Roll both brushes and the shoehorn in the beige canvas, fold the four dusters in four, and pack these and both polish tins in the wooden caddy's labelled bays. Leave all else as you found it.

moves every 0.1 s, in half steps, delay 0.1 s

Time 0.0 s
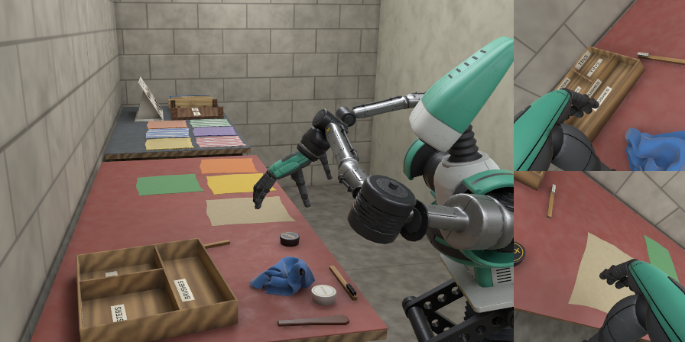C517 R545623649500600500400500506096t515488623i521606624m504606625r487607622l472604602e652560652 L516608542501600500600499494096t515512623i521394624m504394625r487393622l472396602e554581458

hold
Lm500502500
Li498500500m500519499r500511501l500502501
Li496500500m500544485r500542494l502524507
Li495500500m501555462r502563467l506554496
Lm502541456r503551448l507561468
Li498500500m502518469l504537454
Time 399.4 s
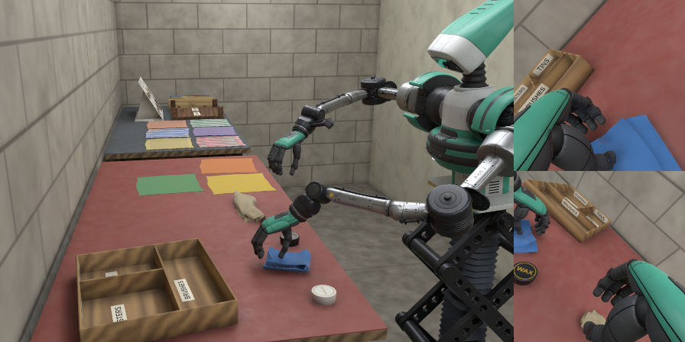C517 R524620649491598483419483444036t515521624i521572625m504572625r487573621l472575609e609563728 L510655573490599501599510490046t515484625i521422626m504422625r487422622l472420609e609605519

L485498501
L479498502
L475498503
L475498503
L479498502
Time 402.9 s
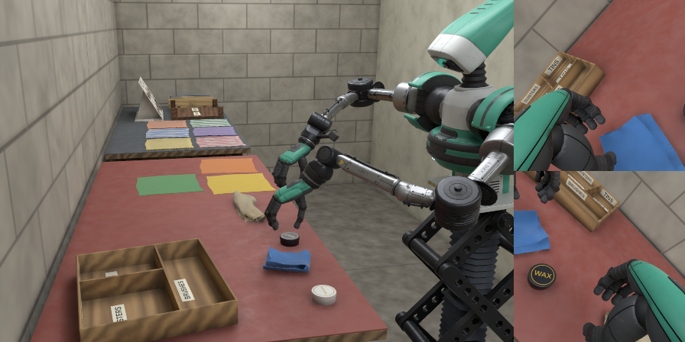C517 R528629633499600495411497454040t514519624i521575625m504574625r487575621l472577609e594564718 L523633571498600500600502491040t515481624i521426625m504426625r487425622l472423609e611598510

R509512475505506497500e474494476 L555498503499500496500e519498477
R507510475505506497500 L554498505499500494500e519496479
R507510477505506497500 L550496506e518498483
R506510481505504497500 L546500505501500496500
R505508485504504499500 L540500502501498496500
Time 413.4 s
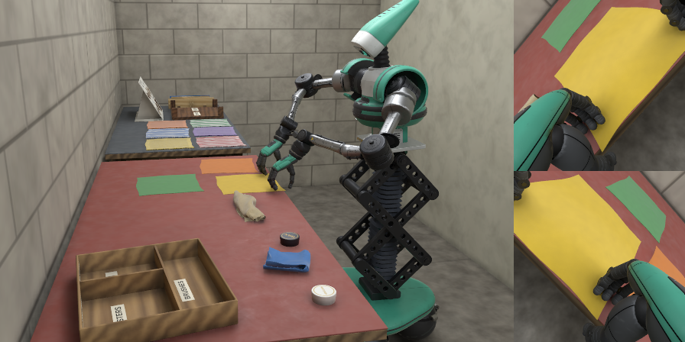C517 R517660788506600502408507461040t514519624i522574625m505574625r487575621l472577609e561576872 L528659736507600499599493492040t515481624i521426625m504426625r487425622l472423609e602607665

R518502500i499500500 L518502500
R514504501m499500500 L514502501m500499501
R512504500 L510502500
Li500501501
hold
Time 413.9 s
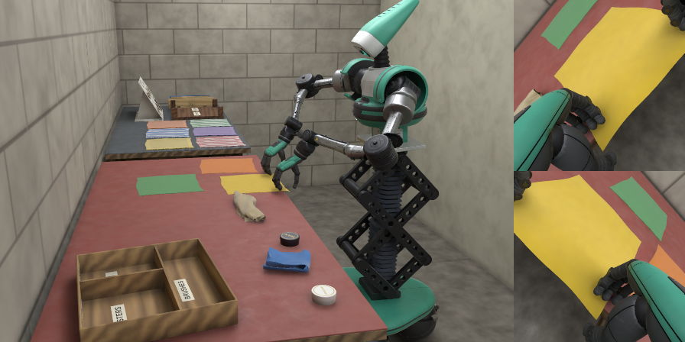C517 R521660788506600502408507460040t514519624i521574625m504574625r487575621l472577609e562576873 L531659736507600499599493492040t515481624i521426625m504426625r487425622l472423609e604607664

hold
hold
R504498501499500504500t501497500i501503500m500504501r500503500l500503500 L504500499499500504500t500503500i501497500m500497500r500497500l500497500
R507494504498500510500t501492500i501509500m500510500r500507500l500508500 L508498500500498510500t500507501i501491500m500491500r500492500l500493500
R509492504495500513500m500510500 L510494500501498515500i501491500m500490500r500493500
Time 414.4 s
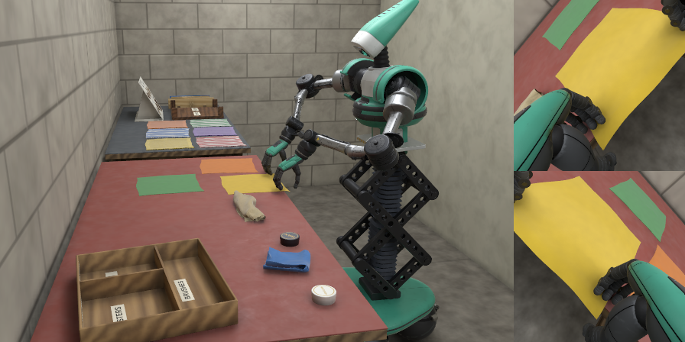C517 R522659788503600502408503460047t515516624i521577625m504578626r487578621l472580609e563576874 L532659735503600499600497492046t515484624i522423626m504422626r487422622l472420609e606607663

R508492502492502517500t500495500i500505500m500505500 L508494500500500518500i500495499m500495499
R508496502492502519500m501500500 L506498499500500520500t500502500m500500499
R504500503492502521500m500498500 L506502499502500521500i499501500m500502500
R502504500490500520500i500499500 L504504501501500523500
R502506498489500522500 L502506500501498525500
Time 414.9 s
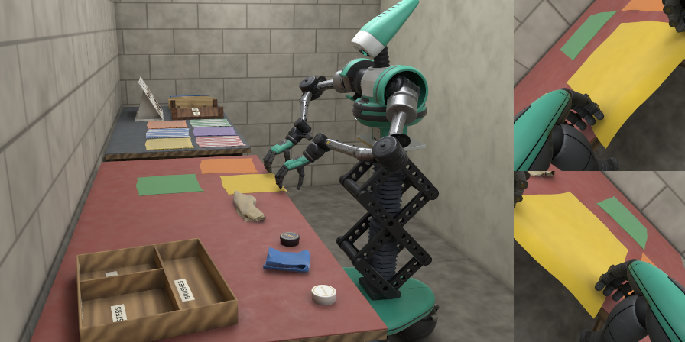C517 R523659788485599494409484462056t515511624i521582625m504582626r487582621l472584609e568580878 L533659735484599500598516493055t515488625i521418626m504418625r487418622l472416609e612608661

R502508500491502525500 L500508502501498525500
R500510500491502525500 L500510500501500527500
R498510498489500524500 L500510500501500527500
R498508498489500524500e507520497 L500510500503500527500
R498508500491502523500 L498508500503500525500
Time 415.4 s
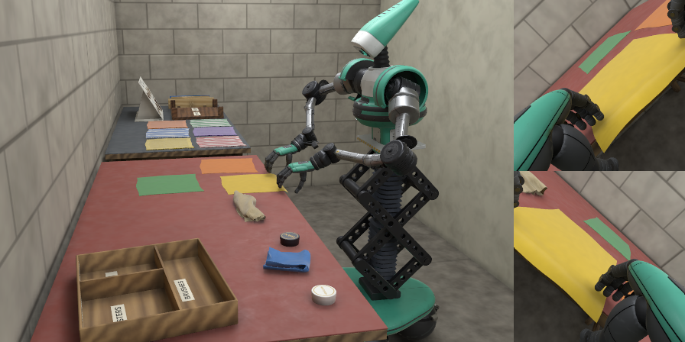C517 R522661788463592485415460465056t515511624i521582625m504582626r487582621l472584609e571586878 L532661736460592502592540494055t515488625i521418626m504418625r487418622l472416609e620612661

R498510500491502523500 L498510500501498525500
R498510498491500523500 L498508500501498525500e513512509
R498508498492500521500 L498508502501500523500
R498506498492500519500 L496506501500500520500
R496506497492502517500 L498508502500500518500
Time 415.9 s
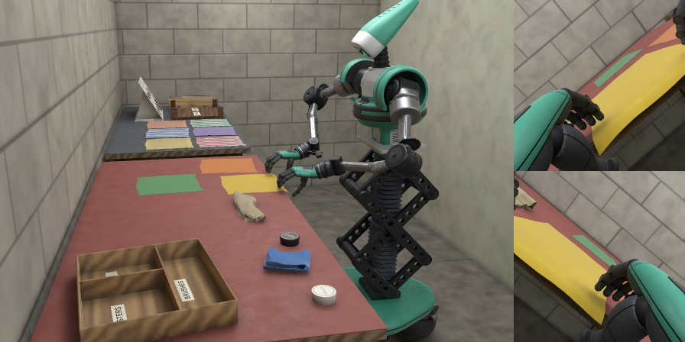C517 R521663787445581479425442470056t515511624i521582625m504582626r487582621l472584609e572592876 L530663736441581503581559496055t515488625i521418626m504418625r487418622l472416609e624615663

R496506499493502515500 L498506500501500516500
R496504497493500513500t500503500i500498500m500497500r500498500l500497500 L496504499501500515500t500497500i500502500m500502500r500502500l500502500
R495502497496500507500t500506500i500497500m500498500 L494502501t500494500i500503500
R490498498t500502500i500498500m500498500l500498500 L490498500t500498500i500502500m500502500r500502500
R489496496t500503500i500498500m500498500r500497500l500497500 L488494500t500497500i500502500r500503500l500503500
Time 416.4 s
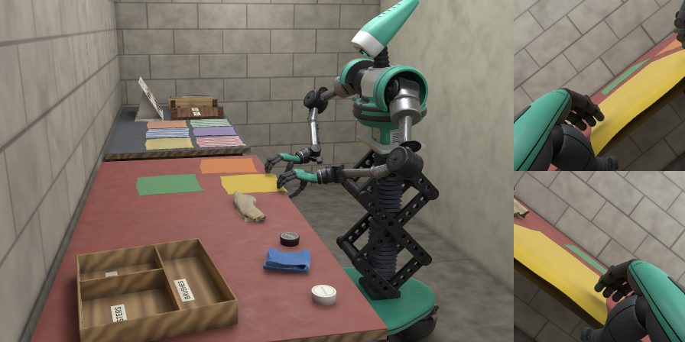C517 R519663786438575476430434473050t515515624i521579625m504580626r487580621l472582609e572596875 L529664736434575503575566496049t515484625i521421626m504420625r487420622l472418609e625617665

R489496496t500510499i499494500m500496499r500495500l500495500 L488496500t500490498i500506499m500504499r500506500l500505500
R493496496t500504500i500495500m500495500 L492496500t500496500i500505500m500505500r500505500
R496496499t500505500m500497500r500495500l500495500 L496496499t500496500i500503500m500502500r500505500l500505500
R498496500t500499500i500499500r500498500l500498500 L498496500t501490498i500506499m500504499r500505500l500505500
R500496500t500503500i500495500m500495500r500495500l500496500 L500496500t500497500i500505500m500504500
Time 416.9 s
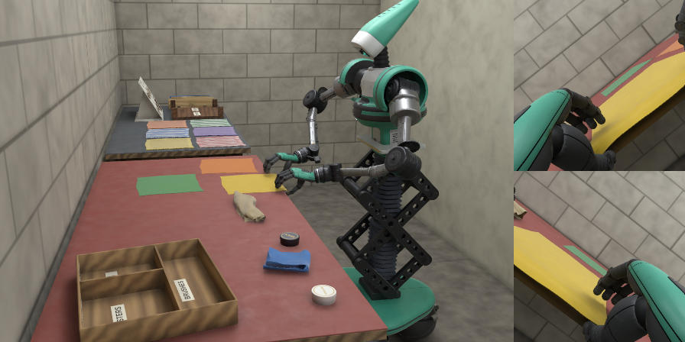C517 R517662785438575476430434473039t515521624i521574625m504575625r487574621l472575609e572595874 L527663736434575503575566496036t515477624i521427625m504425625r487427622l472425609e624617665

R502496500t500503500 L502496500t500499500r500503500l500503500
R504496501i500495500m500495500r500495500l500495500 L504496499t499500501i500503501m500504501r500504500l500504500
R504496501t500504500i500496500m500495500r500496500 L504496499i500503500m500504500
R504496501i500498500m500499500r500495500l500495500 L502496500t500497500i500505500m500505500r500505500l501505500
R502496500t501511498i500494499m500497499r500495500l500495500 L502496500t500497500m500505500
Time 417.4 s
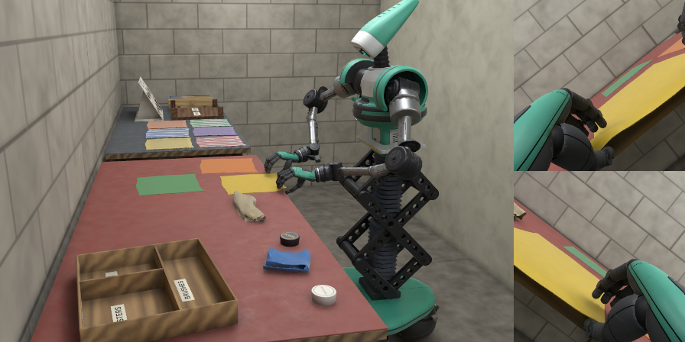C517 R518661786438575476430434473027t515526624i521567625m504568625r487567621l472569609e572595875 L527662736434575503575566496026t515473624i521433626m504432625r487433622l472431609e624616665

R502496500t500503500i500496500m500495500 L502496500m500501500r500505500l500505500
R502496502t499503500i500496500r500497500l500497500 Lt501489497i500506498m500502499r500505500l500504500
R502496502t499501501i500497500m500496500r500496500l500496500 L502498500t500497500i500505500m500504500l500504500
R504498501i500496500m500495500 L504496499t500498500r500503500
R504498501t500503500i500496500m500495500r500495500l501495500 L504496499t499501502i500503501m500504501r500504500l500504500
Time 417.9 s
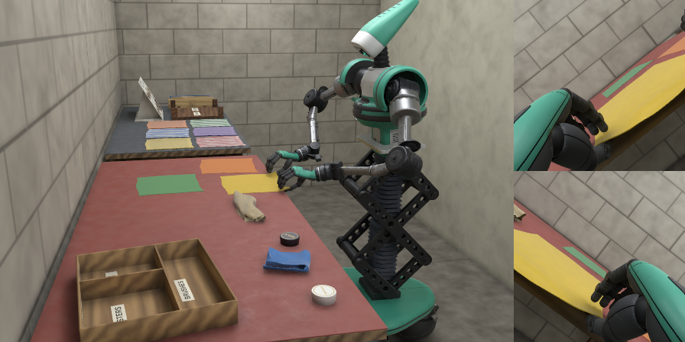C517 R518661786438575476430434473015t515532624i521561625m504562625r487561621l472563609e572595875 L528661736434575503575566496014t515467624i521440625m504437625r487439622l473437609e624616665

R504496501t500504500i500496500m500495500 L504496501t500498501i500503500m500505500
Rt500504500 Lt500497501m500505500
Rt500505498i500498499r500495500l500496500 L502498500t500496499i500504499m500502499r500504500l500504500
Rt500501500i500499500m500498500r500498500l500498500 Lt501489496i500507498m500503499r500506500l500506500
R502498500t500503500i500497500m500495500r500495500l500495500 Lt500495500i500505500m500505500r500505500l500504500
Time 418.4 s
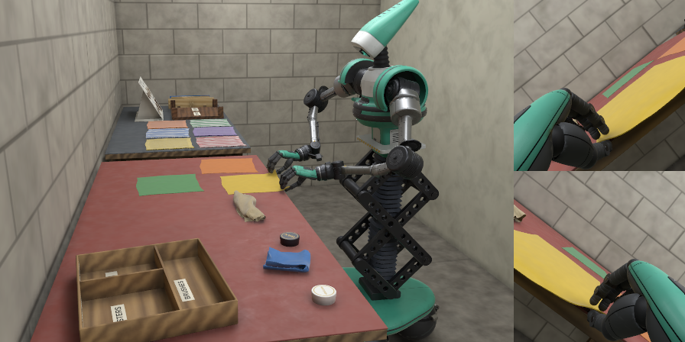C517 R519660786438575476430434473005t515537623i521557625m504557625r487555622l473557609e573594876 L528660736434575503575566496003t516462624i521446625m504442625r487445622l472443609e625616664

Rt500501501i500498501m500495500r500495500l500495500 Lm500504501r500506500l500506500
Rt500503501i500496501m500495500r500495500l500495500 Li500498500m500504500r500506500l500505500
Rt500504500i500496500m500495500r500495500l500494500 Lt500494500m500505500l500505500
Rt500505500i500494499m500495500 Lt500493500m500505500
Rt500507499i500493498m500495499 L502498500t500494499m500505500
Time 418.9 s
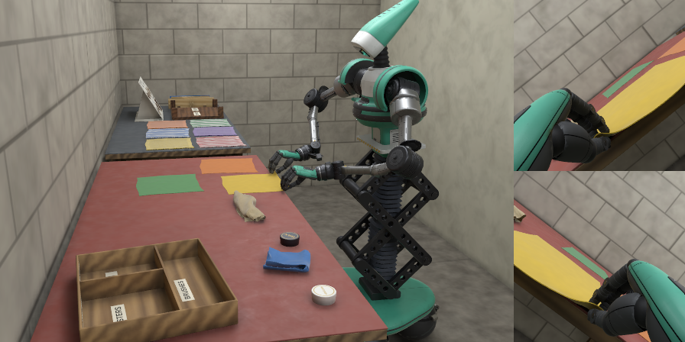C517 R519660786438575476430434473000t515538625i521553626m504551626r487548622l472550610e573594876 L528660736434575503575566496000t515459625i521444625m504449626r487453622l472451609e625616664

Lt500493497i500503499m500502498r500499500
Rt501514496i499494498m501495498 L500500500t501482494i499511498m500507497r500500499
Rt502523491i498489496m501492496 Lt502473489i499515495m501509495
Rt503530486i498485493m501490494 Lt502471488i499517494m501510496
hold
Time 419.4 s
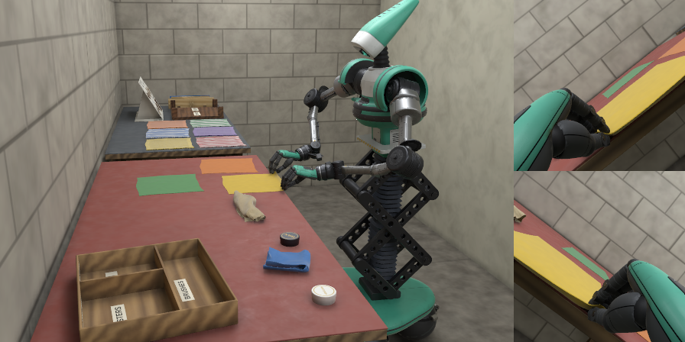C517 R519660786438575476430434473000t515540625i521551626m503550626r487547622l472548609e573594876 L529660736434575503575566496000t516456625i522444626m504450626r487453621l472451609e625616664

Rm502490495 Lt502472487i498517493m500510495r500500501
Lt502472487
hold
Rt503527488 Li498518493
Lm503509496
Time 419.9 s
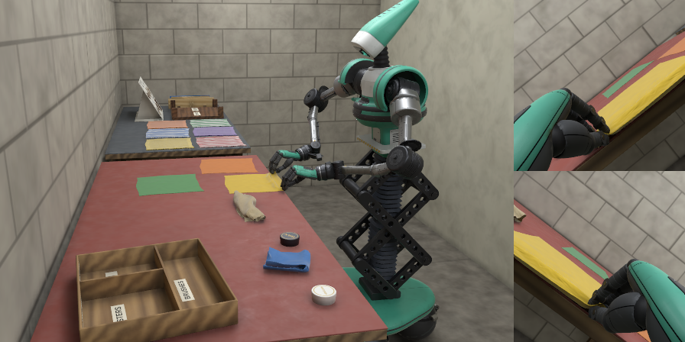C517 R519660786438575476430434473000t515542625i522552626m503548626r487547622l472548609e573594876 L529660736434575503575566496000t515455625i521444626m502451626r487453622l472451609e625616664

hold
hold
Lt504472487
R498498502e494494499 L500498500
R498494502 L498494500500500498500
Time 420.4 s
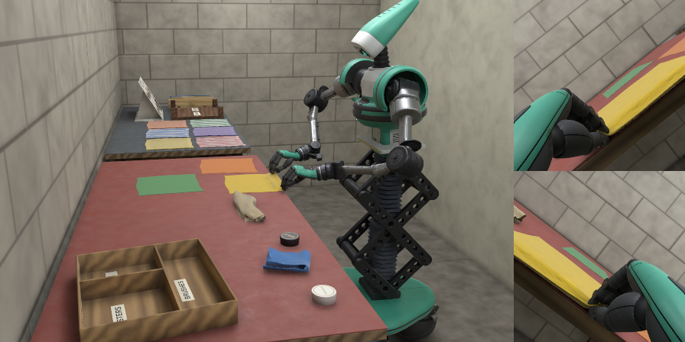C517 R519660786438575476430434473000t515542625i522552626m503549626r487547622l472548609e572594876 L529660736434575503575566496000t514455625i520444627m503451626r487453622l472451609e625616664

R496488499503498496500 L495488497501500496500
R494484499503498495500 L493482496499502496500
R490478498501498494500 L490478498499502494500
R488474500502496492500 L488474498502502492500
R488474500502496492500 L486472497502504492500
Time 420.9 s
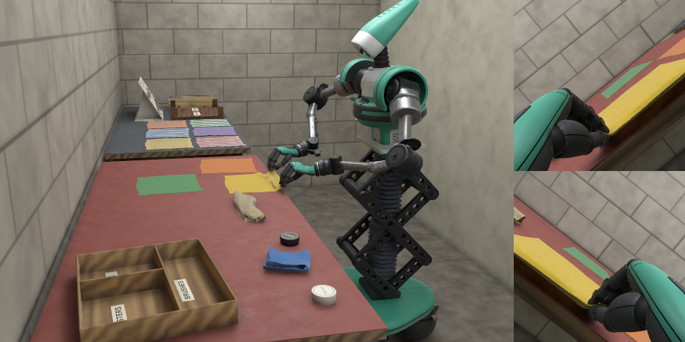C517 R517655786443578476428438470000t515542625i522552626m503549626r487547622l472548609e572590878 L526655735438578504578562495000t514455625i520444627m503451626r487453622l472451609e623613662

R486474499504496493500 L486474497500504492500
R484474497504496491500 L482474496500502490500
R480474496503498486500 L478474496501502486500
R476474497503498484500 L475474495501502484500e467476489
R474474497506498483500 L470472496502502482500
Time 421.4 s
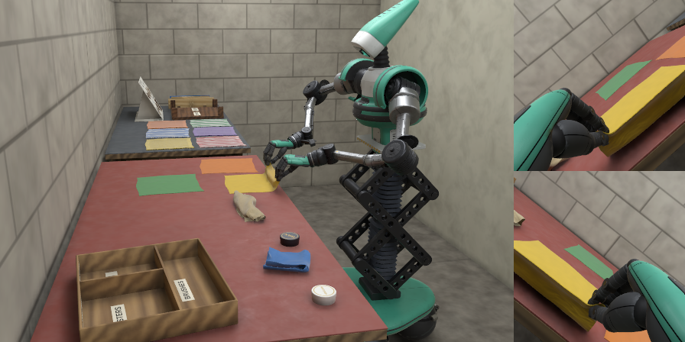C517 R512649785452585477422447467000t515542625i522552626m503549626r487547622l472548609e571584880 L521649734447585506584553493000t514454625i520444627m503451626r487453622l472451609e617609660

R471474494506498481500 L466474495502502480500
R469476494506498481500 L465478493502500480500
R469480494506498481500 L467480493502500480500
R469484494506500479500e474468487 L467484493502502478500
R469486494506500479500e471464482 L465486493502502478500
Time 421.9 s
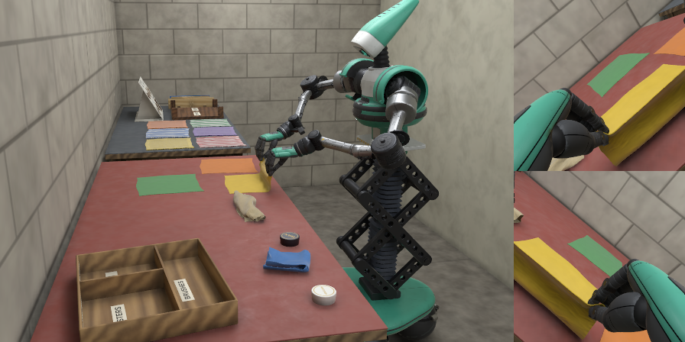C517 R504643784469593481414464463000t515543625i522553626m503549626r487547622l472548609e566576877 L513644733465593509593536493000t514454625i520443627m503451627r487453622l472451609e607604659

R469488494506498479500e473468480 L465488493500500478500
R470490496507498477500 L464488495501500476500
R470494496507500477500 L466492495501500476500
R469498494507500477500 L467496493502500478500
R471504494506500479500 L469504494502500478500
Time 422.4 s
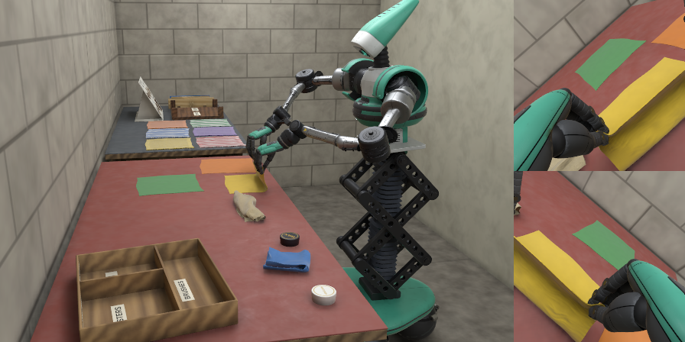C517 R496642782490599487409485461000t515543625i522553626m503549626r487547622l472548609e559569871 L504642732486599510599515492000t514454625i520443627m503451627r487453622l472451609e596599663

R471510494506500479500 L469512494500500480500
R473518494506500479500 L471518494500500480500
R473520494506500481500 L471520494500500478500
R470520496508500481500 L470520496500500480500
R470522496508500481500 L470522496500500482500
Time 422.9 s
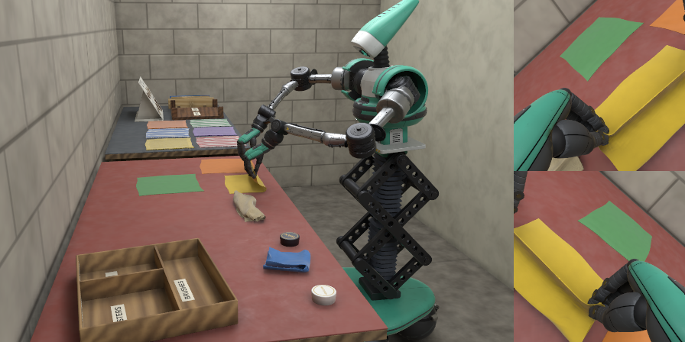C517 R489646781509599493408505460000t516543625i522553626m503549626r487547622l472548609e552566860 L496646731506599510600495492000t514454625i520443627m503451627r487453622l472451609e586598671

R473520494506502481500 L471520494500498482500
R473518494506502483500 L469518494500498482500
R473518494507500485500 L469518494499500484500
R472518496507500485500e483510452 L471516494499500485500
R474516497505500485500 L475516495499500484500
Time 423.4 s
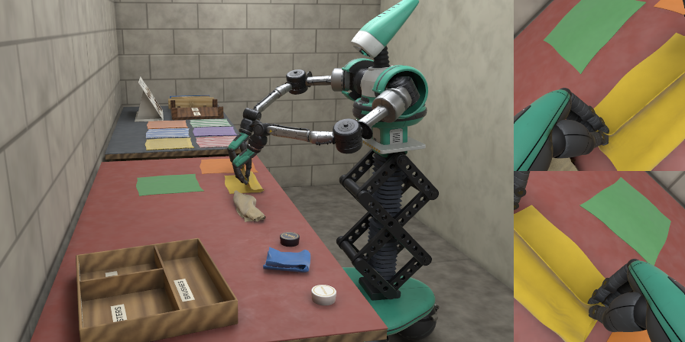C517 R482652780525597498410522462000t516543624i522553626m503549626r487547622l472548609e546569848 L489652729523597510597478492000t515454625i520443627m503451627r487453622l472451609e577596681

R478512496505500487500 L478512496501500486500
R482512496504500491500 L482510496500500490500
R484508497504500493500 L482508496498500491500
R486508497504500493500 L484510497498498491500
R484506497503500495500 L484508497499498494500
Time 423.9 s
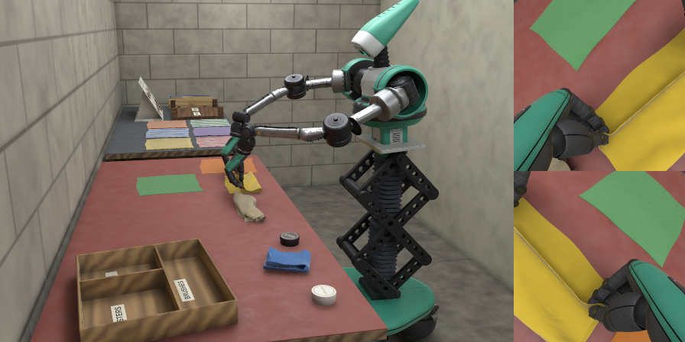C517 R477655779535594502413533462000t516543624i522553626m503549626r487547622l472548609e544573837 L484655728534594510594467493000t515454625i520443627m503451627r487453622l472451609e570593692

R486508497503500495500 L486508497499500494500
R490506498503500495500 L490506498499500494500
R494502499503500496500 L492502498
R498502500
L500498500500500500500
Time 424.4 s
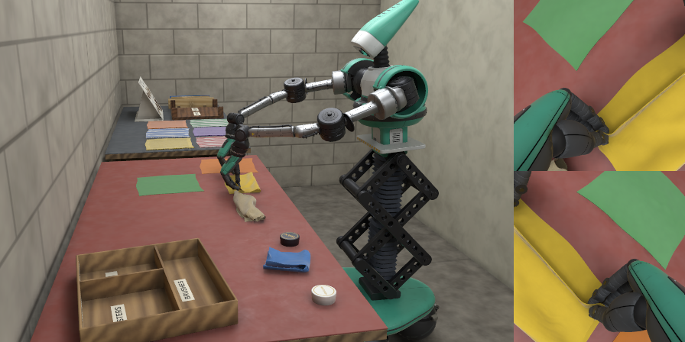C517 R475656778539592504415537463000t516543624i522553626m503549626r487547622l472548609e543576831 L481656728538592510593463493000t515454625i520443627m503451627r487453622l472451609e567590699

hold
L500500500
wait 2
R498498502498500508500t502523490i498485494m501492496l500501500 L498498500498502510500t503476489i500517493m501508495r500499500l500499500
R496498499498500518500t501514494i498490496m501496497r500502500l500503500 L496498499496502518500t502486495i500513496m501505497r500498500l500498500
R498498498498500522500t500497499i498502499m501506499r500508500l500509500 L498500500496500522500t501503499i501503498m501496498r500492500l500494500
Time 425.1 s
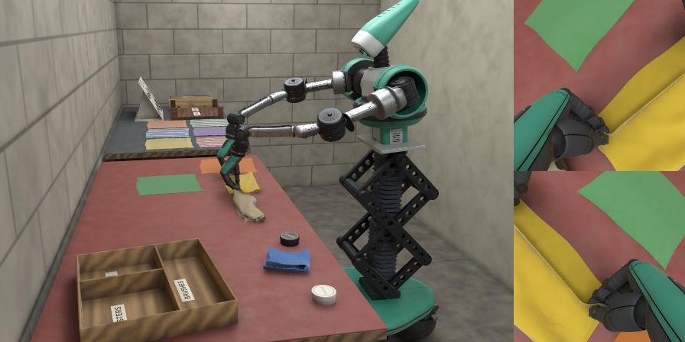C517 R474656778535594503413533463000t516543625i523553626m503549626r487547622l472549609e544575834 L481656728533594508594467493000t515454625i521443627m503451627r487453622l472451609e568592696

R498498498496500522500t499498500i498499499m501503499r500505500l500505500 L500498502496500522500t500503500i500506499m501499499r500496500l500497500
R498498498496500522500t500492500i499504499m500509499r500509500l500509500e502482529 L500498502496502522500t500510499i500501498m501493498r500493500l500494500e520510461
R498498498496500522500t499494501i500501499m500505500r500504500l500504500 L496496501496502522500t499507499i500503498m500496499r500498500l500497500
R498496498496498522500t500490500i500508499m500509500r500508500l500506500 L498498502498502522500t500511499i500494498m500490499r500493500l500494500
R498496498496498522500t500497500i500503500m500502500r500503500l500503500 L498498502498502522500t500505500i500496500m500497501r500497500
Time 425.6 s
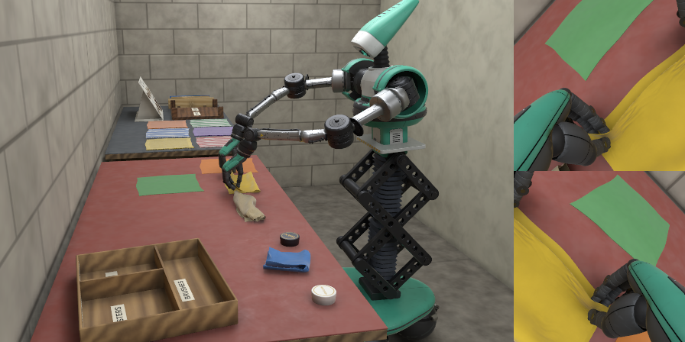C517 R473656778514599500408513462006t515536625i521557625m504558625r487557622l472559609e544571842 L479656728514599504599487493002t515462624i521446625m504444624r487445622l472444609e574595686

R498496498496500522500t500494500i500507501m500506500r500507500l500507500 L498496502496500522500t500506501i500491501m500494501r500492500l500493500
R498496498496500522500t500498500i500503501m500502500r500503500l500504500 L498496502496500522500l500493500
R498496500496500522500t500493500i500508500m500508500r500508500l500508500 L500496502498502522500t500508500i500490500m500491500r500490500l500491500
R498498498496500520500t500498500i500501500m500502500r500502500l500502500 L498496502498502520500t500501500i500498500m500498500r500498500l501497500
R496498497498500512500t500494500i500506500m500506500r500506500l500506500 L496498501498500512500t500505500i500495500m500494500r500494500l501494500
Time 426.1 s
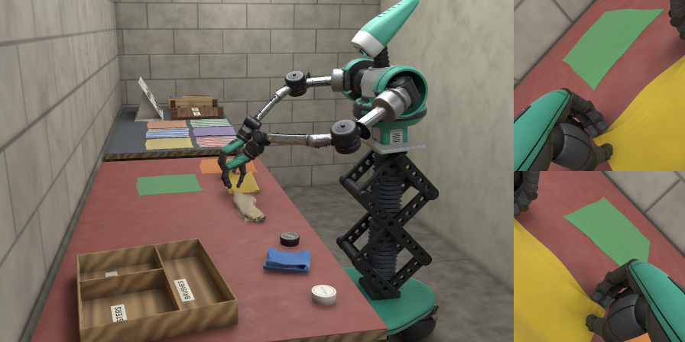C517 R471655777494600496408493461023t515528624i521566625m504566625r487566622l472568609e546571847 L478655729493600502599507492023t515472624i521434625m504434625r487434622l472433609e579599681

R495498497t500498500i500502500m500502500r500502500l500502500 L496500501t500502500i500498500m500498500r500498500l500497500
R495500497t500493500i500507500m500507500r500507500l500507500 L494500501t500508500i500492500m500492500r500492500l500492500
R495500497t500489500i500511500m500511500r500511500l500511500 L492500500t500512500i500489500m500489500r500489500l500489500
R493498496 L492498500i500490500m500490500r500490500l500490500
R491498496t500493500 L492498500
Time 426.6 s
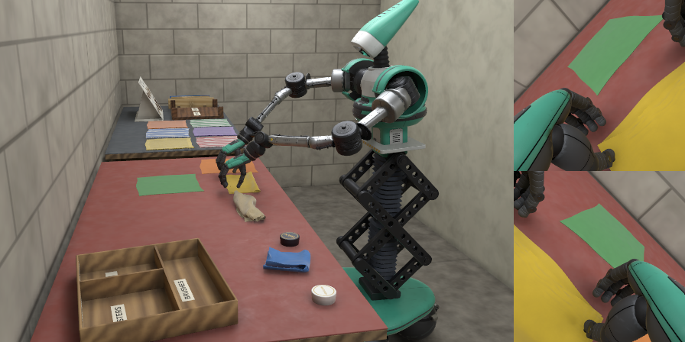C517 R470655776491599496408490461042t515519625i521576626m504576625r487576622l472578610e546572846 L476655729490599501599510492042t515482624i521424625m504424625r487424622l472422610e578599682

R487500493e495494483 L485498501
R481500492 L479498502
R479498492 L477500501
R479500492 L477500501
R481498492 L479498502
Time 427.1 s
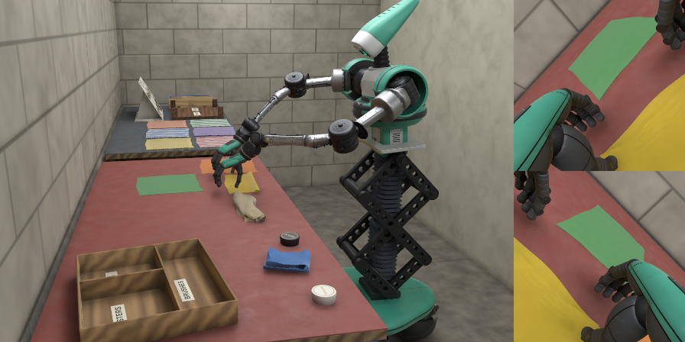C517 R465655774491599496408490461050t515514625i521579626m504579625r487580622l472581610e544572840 L471655729490599501599510492050t515486624i521421625m504421625r487421622l472418609e574597687

R485496493 L484496501
R491492496 L490496500
R495488497 L494492501
R495480497 L496486501
R495476497 L493480503
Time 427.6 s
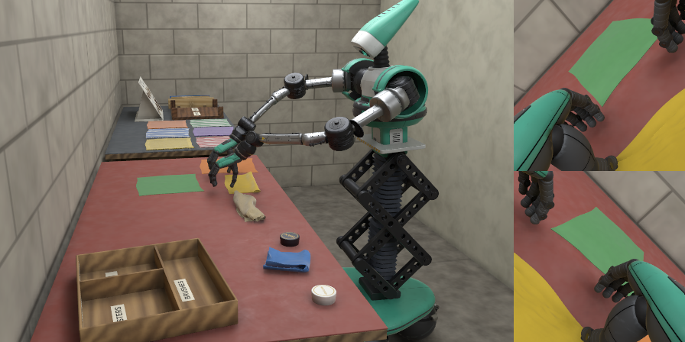C517 R462653773491599496408490461050t515514625i521579626m504579625r487580622l472581610e544571838 L467654729490599501599510492050t515486624i521421625m504421625r487421622l472418609e573596689

R492472498 L491476502
R493474496 L492474500
R495478497 L494474499
R498484498500498500500t500504500i500497500m500497500r500497500l500498500 L498476500t500496500i500503500m500503500r500503500l500502500
R500492500502490498500t500505500i500495500m500495500r500495500l500496500 L506474493500502500500i500501500m500501500r500505500l500505500e502488482
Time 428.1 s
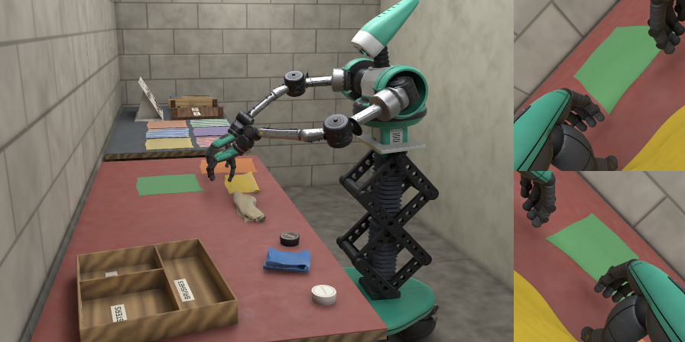C517 R460647772491599496408490461050t515514625i521579626m504579625r487580622l472581610e543569838 L465648730490599501599510492050t515486624i521421625m504421625r487421622l472419609e571594690

R502498500503482496500t500502500i500499500m500500501 L511474486500504502500t501488498i500506499m500503499e508488469
R504498501503480496500t501508499i500496499m500499500 L521474476500506502500t500499500i500501500m500501500
R505500503505480497500t500501500i500498500m500498500 L530474465502506502500t501492499i500505500m500504500
R509500506505480497500t501507499i500495499 L538472455t500503501i500501500m500501500
R511500506503480496500t500498500i500500501 L545472448500504500500t500495500i500503500m500502500
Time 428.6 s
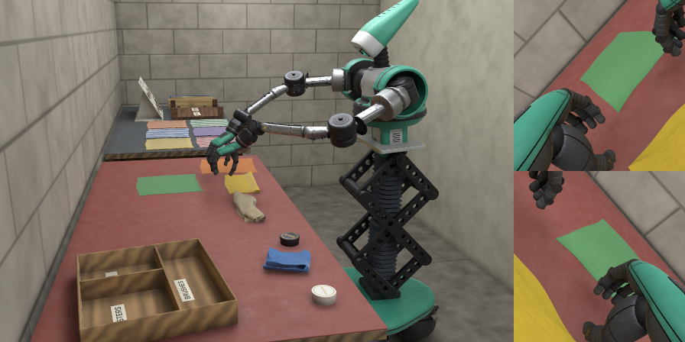C517 R461647772494600498416494446039t515521624i521574625m504575625r487575622l472578610e544570839 L470641723488599501598512488036t516477624i521426625m504425625r487425622l472423609e577592677

R515500507503480496500i500501500 L548472443500506500500t499504501i500499500
R517500508503480496500 L551472441500506500500
R517500508503482496500e502500511 L551474441500504500500
R517502508503484496500 L550474443500504500500t500502500
R519500508503484496500 L548476446500504500500
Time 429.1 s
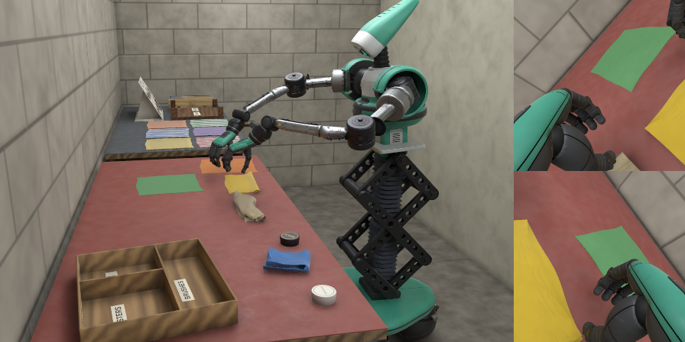C517 R465647774498600500427498432040t515520624i521574625m504574625r487575622l472578610e545571842 L483633707487599502598513484039t515480625i521426625m504426625r487425622l472423609e591589661

R521502508503484496500 L543480452502504500500
R521500508502484498500 L539480457502506500500
R523502509502484498500 L539482461500506500500e541476468
R523500509503486496500 L539482461500506500500
R520500510503488496500 L539482459500506500500
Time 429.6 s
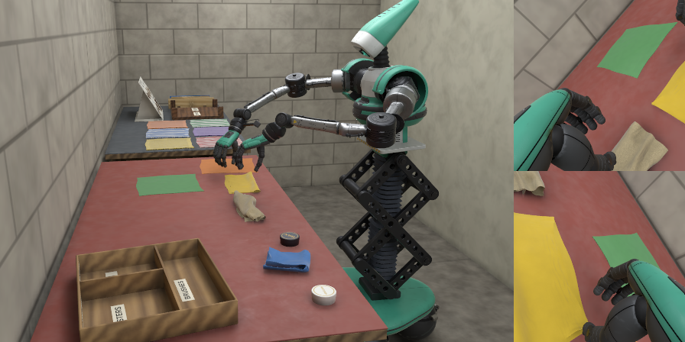C517 R471648777500600502438501422040t515520624i521574625m504574625r487575622l472578610e546572847 L495628695486599503597514479040t515481625i521426625m504426625r487425622l472423609e604584651

R521500508502488498500 L539482459500504502500
R522502511502488498500 L541482459500504502500
R523502509501488496500 L541482459502506500500
R521500508501490496500 L541482461502506500500
R519502508502492498500 L541484461500506500500
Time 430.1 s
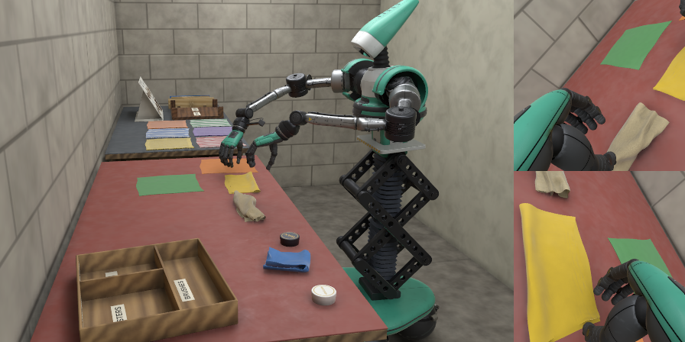C517 R477648779502600504447504415040t515520624i521574625m504574625r487575622l472578610e548573851 L506623683484599504595516474040t515481625i521426625m504426625r487425622l472423609e617577645

R519502508502492498500 L538486463500506500500
R516502509500492498500 L535486466500504500500
R517500508500492498500 L533486470500504500500
R515500505502494498500e503492507 L530488471500504500500
R511500504502496498500e505492507 L528490475
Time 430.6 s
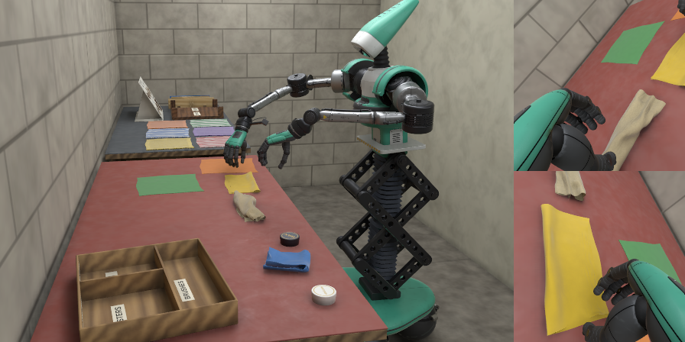C517 R482648781503600506454506412040t515520624i521574625m504574625r487575622l472578610e549572854 L515619674484599505594517470040t515481625i521426625m504426625r487425622l472423609e628571642

R509500506500496500500e503496507 L523492478500502500500
R509500506500496500500 L518494483500502500500
R505500503 L511494488500502500500
R504500501 L507496493
hold
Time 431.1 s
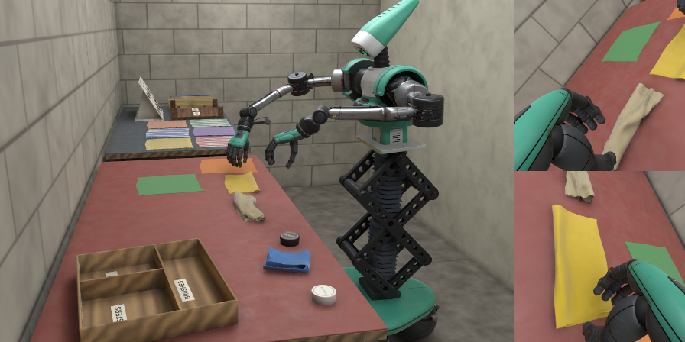C517 R484649782503600506456507410040t515520624i521574625m504574625r487575622l472578610e549571855 L520617669483598505593517468040t515481625i521426625m504426625r487425622l472423609e633567642

L502500498
hold
hold
R500504500
R500508500
